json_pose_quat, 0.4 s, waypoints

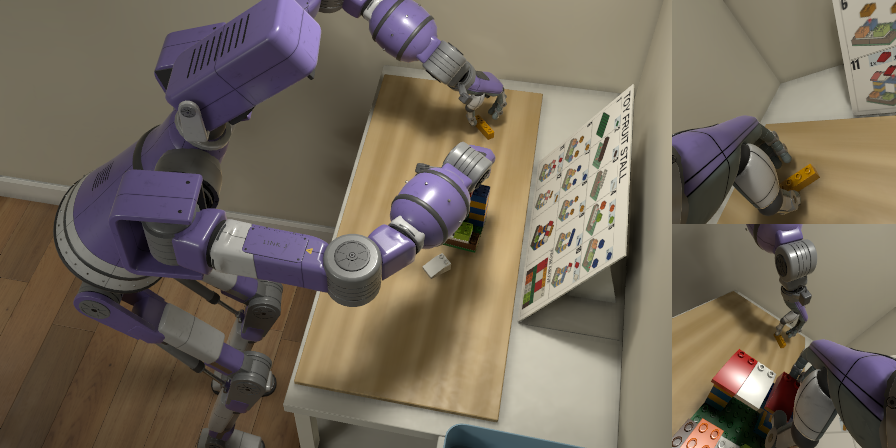R 580 95 127, 2 6 -100, 24 97 6, 26, tips 17 19 107, 16 76 108, 6 45 63, -10 44 56. L 616 364 56, 0 0 -100, -83 -55 0, 38, tips 15 -20 124, 24 -73 126, 6 -74 125, -10 -40 66. Base. Camera 507 -1076 1498, -10 61 -79, 99 10 -5
{"right": {"position": [0.580, 0.095, 0.127], "rotation": [0.005, 0.121, 0.992, 0.031], "gripper": 0.026, "thumb": [0.017, 0.019, 0.107], "index": [0.016, 0.076, 0.108], "middle": [0.006, 0.045, 0.063], "ring": [-0.010, 0.044, 0.056]}, "left": {"position": [0.616, 0.364, 0.056], "rotation": [0.001, 0.881, -0.472, -0.001], "gripper": 0.038, "thumb": [0.015, -0.020, 0.124], "index": [0.024, -0.073, 0.126], "middle": [0.006, -0.074, 0.125], "ring": [-0.010, -0.040, 0.066]}, "base": [0.000, 0.000, 0.000]}

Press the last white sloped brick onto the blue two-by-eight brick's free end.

{"right": {"position": [0.577, 0.095, 0.121], "rotation": [0.007, 0.110, 0.994, 0.012], "gripper": 0.012, "thumb": [0.017, 0.032, 0.103], "index": [0.017, 0.065, 0.105]}, "left": {"position": [0.618, 0.364, 0.040], "gripper": 0.028, "thumb": [0.015, -0.025, 0.124], "index": [0.024, -0.069, 0.125], "middle": [0.006, -0.072, 0.125]}}
